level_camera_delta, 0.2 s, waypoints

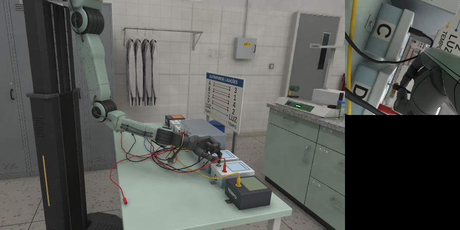R 222 428 921, 79 32 -52, 56 -3 83, 0, tips 23 43 129, 25 66 131, 8 55 75, -14 52 67. Base. Camera 528, 1 25 97, 100 -3 0

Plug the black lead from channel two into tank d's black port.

R500504500500500500501t501509496i502491495m500500500r500500500 B500500500
